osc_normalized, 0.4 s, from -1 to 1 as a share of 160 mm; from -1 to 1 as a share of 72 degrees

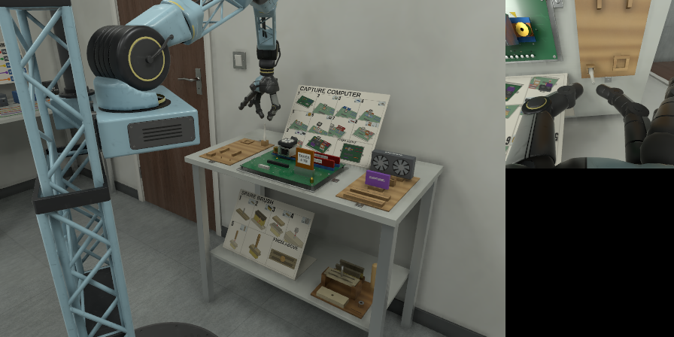R 678 583 149, -1 7 -100, -37 92 6, 21, tips 0 -23 175, 30 125 157, 0 21 178, -30 125 157. Base. Camera -48 -911 570, 37 85 -38, 91 -41 -2

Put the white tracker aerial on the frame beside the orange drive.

[0.002, 0.048, -0.030, -0.005, 0.009, 0.046, 0.71, 0.000, 0.000, 0.000, 0.000, 0.000, 0.000, 0.000, 0.000, 0.000, 0.000, 0.000, 0.000, 0.000, 0.000, 0.000]
